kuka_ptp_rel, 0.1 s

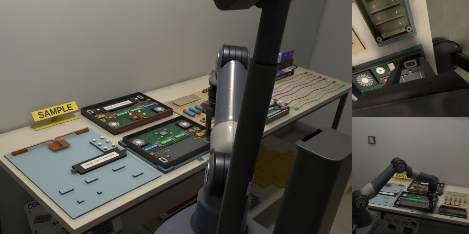R joints 48 59 56 -4 68 -137, 436 -437 49, -9 0 -100, -100 0 9, 51. Torso joints 492. Base. Camera -409 768 809, 59 -67 -44, -71 -70 10

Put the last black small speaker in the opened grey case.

PTP_REL {A1 0.03, A2 0.15, A3 -0.09, A4 0.00, A5 -0.06, A6 -0.03}
GRIP(43.2)
